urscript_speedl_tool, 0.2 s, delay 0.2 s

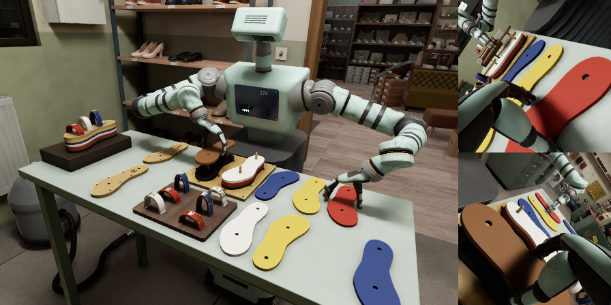R -44 389 926, -2 100 -5, 87 -1 -48, 66, tips 13 0 105, 18 77 105, 4 81 105. L 355 457 723, -3 100 -4, 87 1 -49, 80, tips 13 7 104, 18 -85 105, 3 -86 105. Base. Camera 473, 1 40 92, 100 -3 0

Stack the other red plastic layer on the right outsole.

speedl(in_tool([0.002, -0.001, 0.045, 0.00, 0.00, 0.00]), a=5) # right
rq_move(94) # right
set_thumb([0.000, 0.000, 0.000]) # right
set_index([0.000, 0.000, 0.000]) # right
set_middle([0.000, 0.000, 0.000]) # right
speedl(in_tool([-0.001, 0.002, 0.002, 0.00, 0.00, 0.00]), a=5) # left
rq_move(4) # left
set_thumb([0.000, 0.000, 0.000]) # left
set_index([0.000, 0.000, 0.000]) # left
set_middle([0.000, 0.000, 0.000]) # left
set_base([0.000, 0.000, 0.00])
